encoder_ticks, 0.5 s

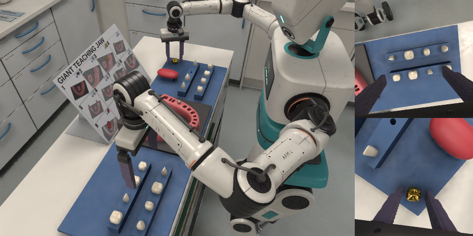R joints 92 54 -91 77 91 -91 92, 534 -380 29, 0 0 -100, 93 36 0, 52. L joints 109 58 -88 87 100 -109 22, 473 365 182, 0 0 -100, 16 99 0, 128. Torso joints 354. Base. Camera 298 786 799, 13 -70 -70, -98 -19 0
3090,2658,1014,2921,3079,1016,3092,52,3291,2708,1051,3038,3183,807,2294,128,354,0,0,2048

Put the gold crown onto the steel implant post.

3090,2658,1014,2921,3079,1016,3092,20,3291,2708,1051,3038,3183,807,2294,128,354,0,0,2048
